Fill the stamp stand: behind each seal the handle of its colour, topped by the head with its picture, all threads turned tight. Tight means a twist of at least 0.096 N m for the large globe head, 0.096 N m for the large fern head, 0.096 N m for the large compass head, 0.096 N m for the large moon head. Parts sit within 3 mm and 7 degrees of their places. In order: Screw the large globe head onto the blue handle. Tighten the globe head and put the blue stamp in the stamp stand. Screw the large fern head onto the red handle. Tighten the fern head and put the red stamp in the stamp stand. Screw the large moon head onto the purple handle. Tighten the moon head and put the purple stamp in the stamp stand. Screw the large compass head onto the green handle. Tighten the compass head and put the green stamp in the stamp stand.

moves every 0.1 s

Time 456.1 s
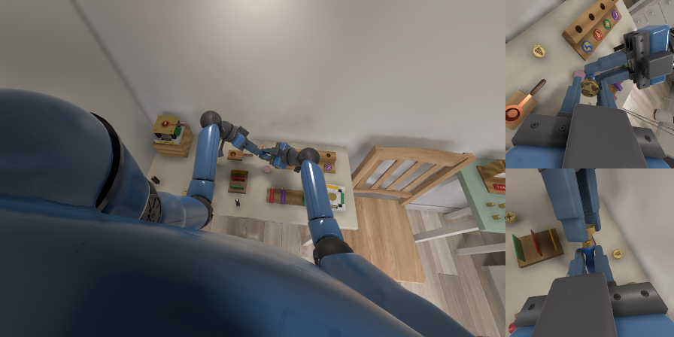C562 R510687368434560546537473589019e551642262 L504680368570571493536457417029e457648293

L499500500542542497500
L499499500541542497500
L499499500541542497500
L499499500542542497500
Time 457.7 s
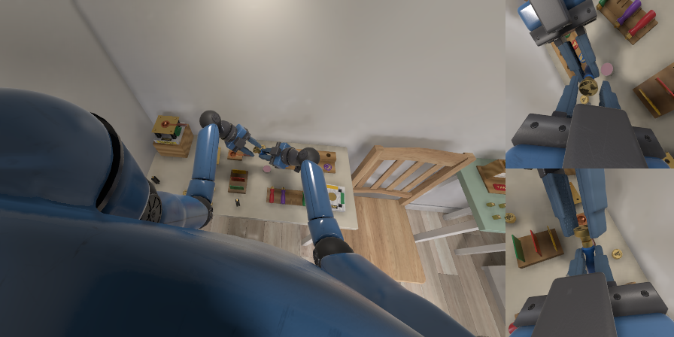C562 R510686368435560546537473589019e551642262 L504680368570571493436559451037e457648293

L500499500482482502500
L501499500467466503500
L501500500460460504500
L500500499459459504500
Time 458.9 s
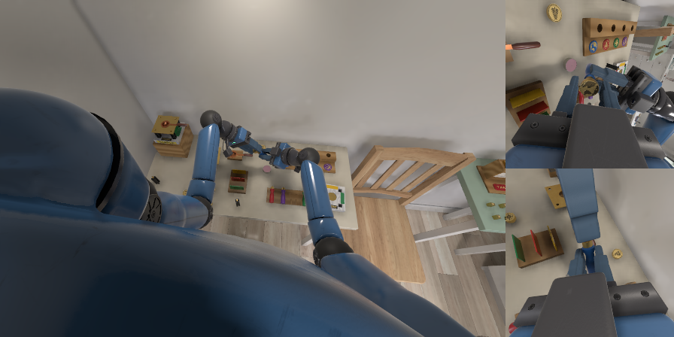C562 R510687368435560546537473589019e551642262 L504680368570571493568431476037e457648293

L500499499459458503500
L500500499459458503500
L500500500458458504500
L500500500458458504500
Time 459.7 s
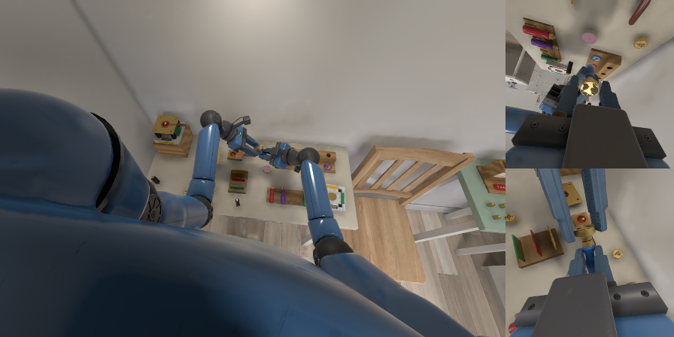C562 R510687368435560546537473589019e551642262 L504680368570571493506504600037e457648293

L500499499459458504500
L500500500462461503488
L500500500477476502500
L500500500492492501500
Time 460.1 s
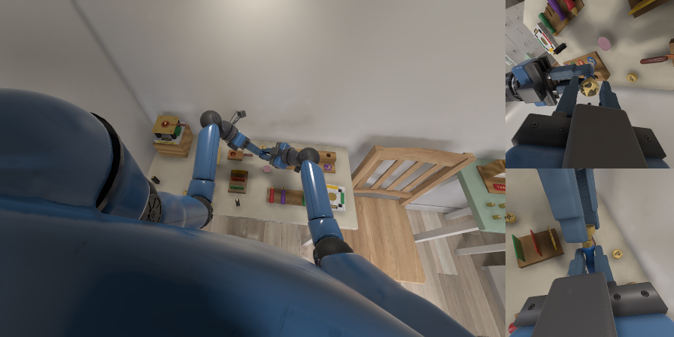C562 R510687368435560546537473589019e551642262 L504680368570571493456550574033e457648293

hold
L501499499500500500500
hold
L500499499503503499500
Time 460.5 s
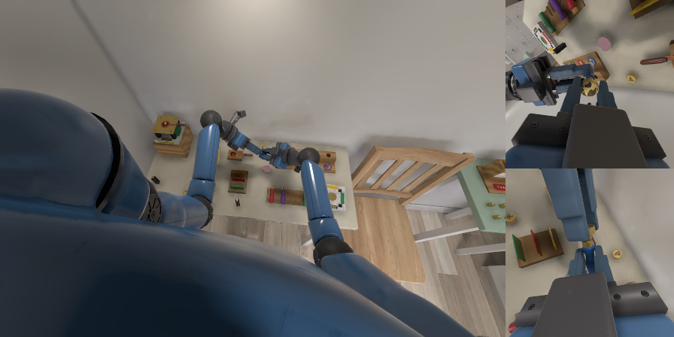C562 R510686368434560546537473589019e551642262 L504680368570571493456550574029e457648293

L500500500517518498500
L500500500533534497500
L500499500540541497500
L500499499541542496500
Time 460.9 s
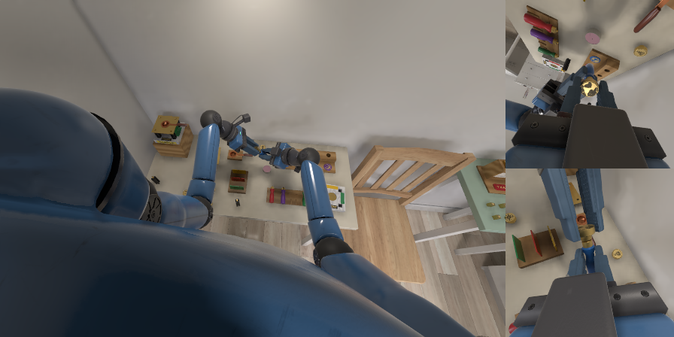C562 R510686368434560546537473589019e551643262 L504680368570571493503507600029e457648293

L501500499541542496500
L501500499541542496500
L500500499541542497500
L500500499541542497500
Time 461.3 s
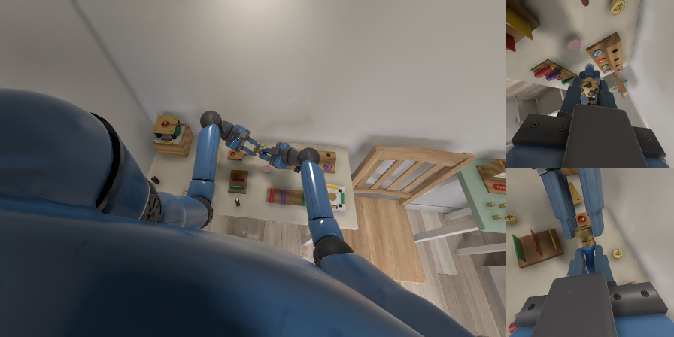C562 R510687368434560546537473589019e551643262 L504680368570571494557449565029e457648293

L500500500541542497500
L500500499540542497500
L500500499541543497500
L500500499541543497500
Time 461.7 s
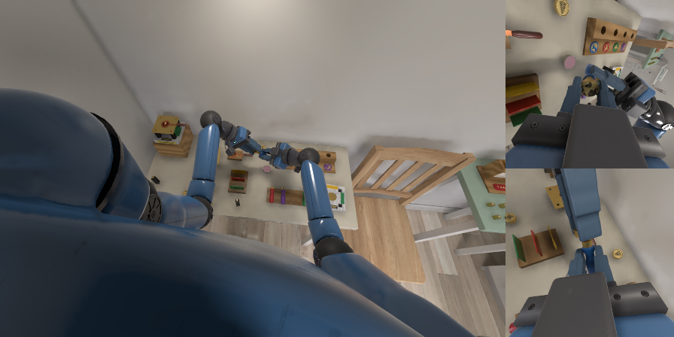C562 R510687368434560546537473589019e551643262 L504680368570571493571430492029e457648293

L500500499541542497500
L500500500541542497500
L500500500541542497500
L500500500541542497500
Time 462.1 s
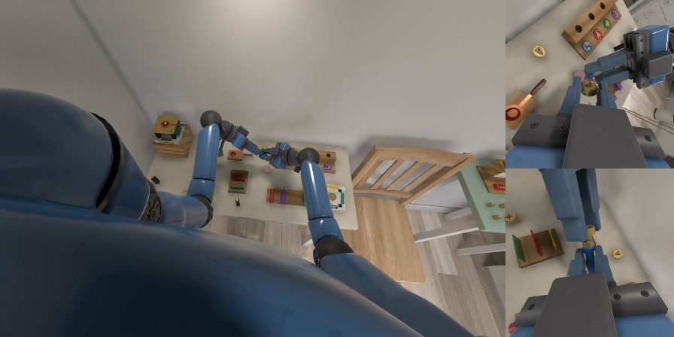C562 R510687368434560546537473589019e551642262 L504680368570571493528463412029e457648293

L500500499541542497500
L500500499542542496500
L500500499542542496500
L500500500541542497500
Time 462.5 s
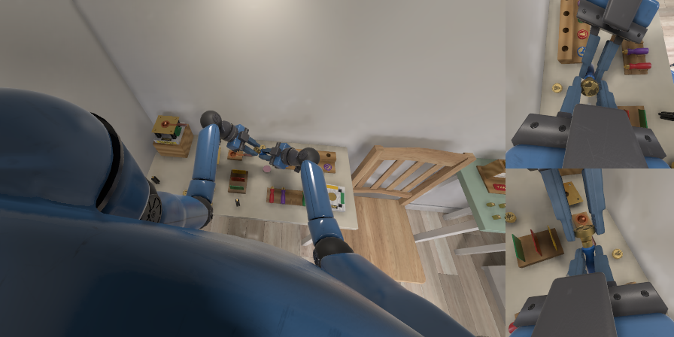C562 R510687368435560546537473589019e551642262 L504680368570571493474517405029e457648293

L500500500541542497500
L500500500538539497500
L500500499524524498500
hold
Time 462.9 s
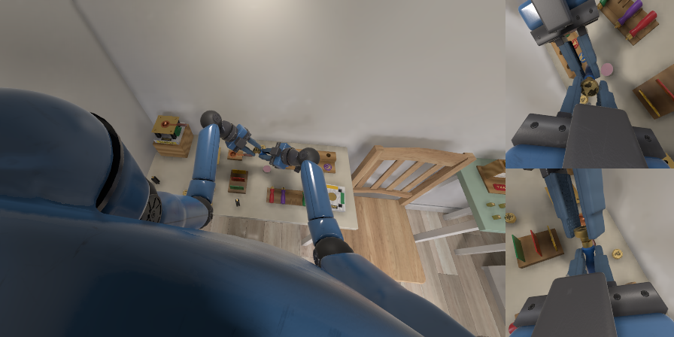C562 R510687368434560546537473589019e551642262 L504680368570571493436559451029e457648293

hold
L500500500500500500500
hold
L500500500500500500510
L500499500500500500508
hold
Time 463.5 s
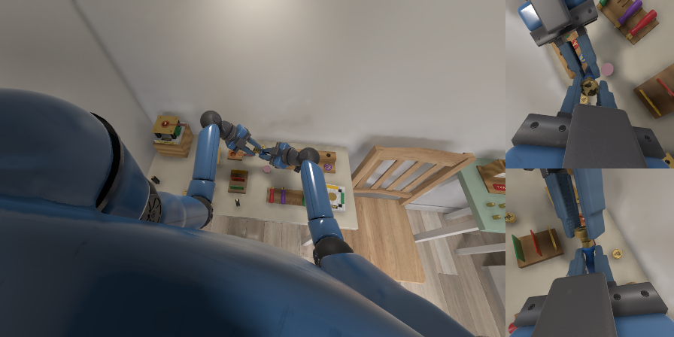C562 R510686368435560546537473589019e551642262 L504680368570571493436559451029e457648293

hold
L500500499
hold
L500500500497497501500
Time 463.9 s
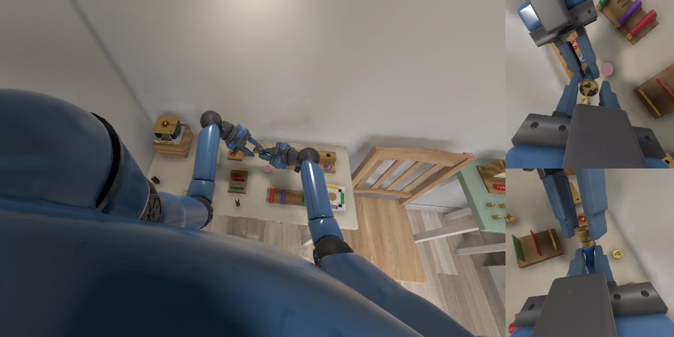C562 R510686368435560546537473589019e551642262 L504680368570571493436559451037e457648293

L500500500483483502500
L501499500467467503500
L501499500460459503500
L500500500459458503500
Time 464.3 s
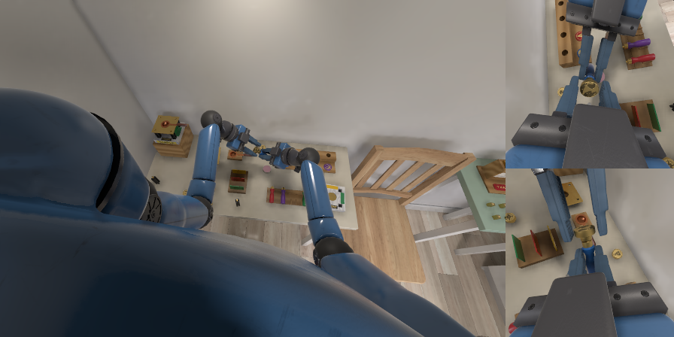C562 R510687368435560546537473589019e551642262 L504680368570571493471520406037e457648293

L500500499459458504500
L500500499459458504500
L500500500459458503500
L500500500459458503500
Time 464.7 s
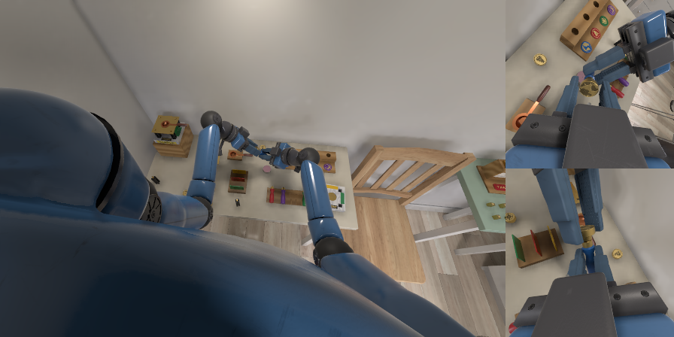C562 R510687368435560546537473589019e551642262 L504680368570571494533460415037e457648293

L500499500458458503500
L500499499458459503500
L500500500459459504500
L500500500459458504500
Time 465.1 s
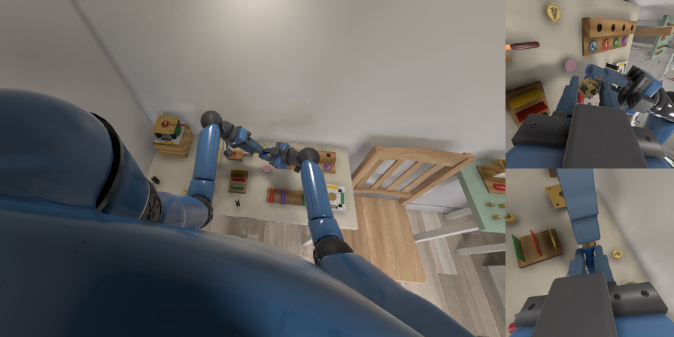C562 R510687368435560546537473589019e551642262 L504680368570571493570430487037e457648293

L500500500459458504500
L500500499459458503500
L500499499459458503500
L500499500458458504500
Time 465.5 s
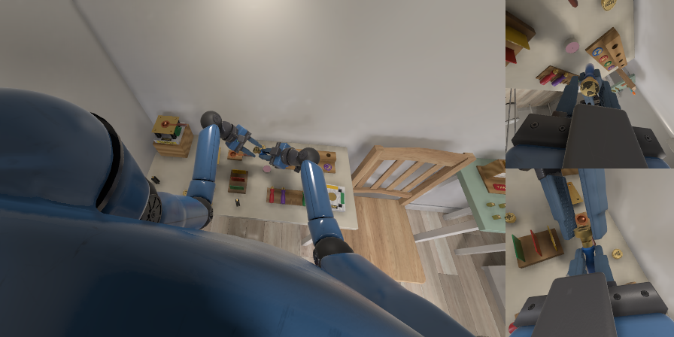C562 R510687368435560546537473589019e551642262 L504680368570571493554453570037e457648293

L500500500458459504500
L500500500459458503500
L500499500459458504500
L500499499459458504500
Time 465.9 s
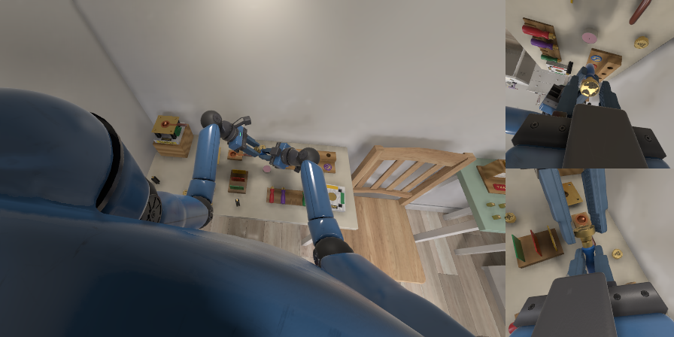C562 R510687368435560546537473589019e551642262 L504680368570571493498512599037e457648293

L500500500459458504500
L500500500462461503488
L500499500476476502500
hold
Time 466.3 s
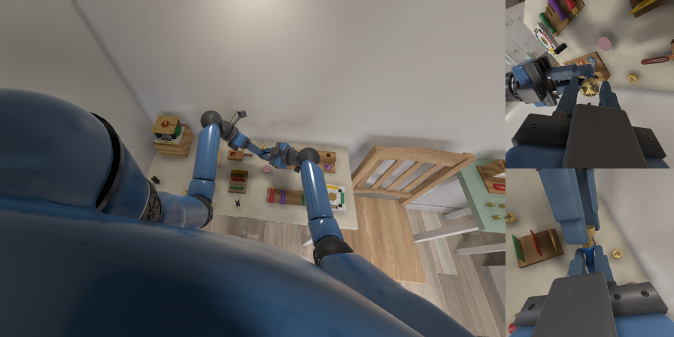C562 R510687368435560546537473589019e551642262 L504680368570571493456551574037e457648293

L500500500499499500500
hold
hold
L500499499503503500500
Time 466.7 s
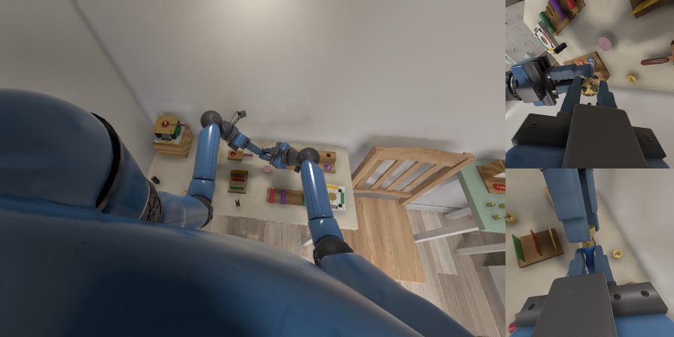C562 R510687368435560546537473589019e551642262 L504680368570571493456551574029e457648293

L500500499518517498500
L501500499533533497500
L500500500540540497500
L500500500541542496500
